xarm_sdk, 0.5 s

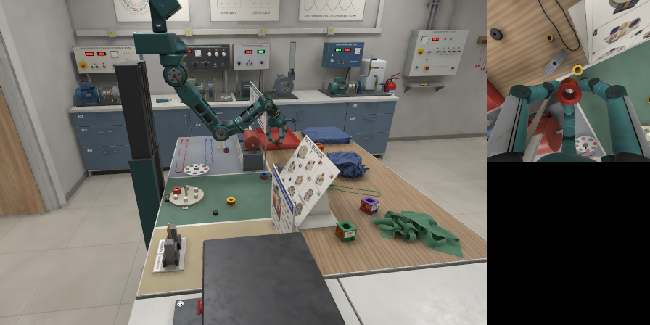R 583 25 210, 11 1 -99, -83 -55 -10, 33, tips 0 -24 152, 23 13 152, -21 12 152. Base. Camera 238 -1368 752, 10 90 -42, 99 -11 -1
arm.set_servo_cartesian([582.9, 24.8, 210.2, -174.5, -3.1, -56.5])
arm.set_gripper_position(192)
arm.move_thumb(0.0, -24.4, 151.7)
arm.move_index(22.5, 13.0, 151.6)
arm.move_middle(-21.4, 12.3, 152.3)
base.move(0.0, 0.0, 0.0)

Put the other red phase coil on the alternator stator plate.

arm.set_servo_cartesian([470.3, -26.0, 176.5, -175.4, -2.8, -66.9])
arm.set_gripper_position(108)
arm.move_thumb(0.0, -3.6, 141.8)
arm.move_index(-3.5, 0.0, 136.6)
arm.move_middle(4.6, -4.6, 136.9)
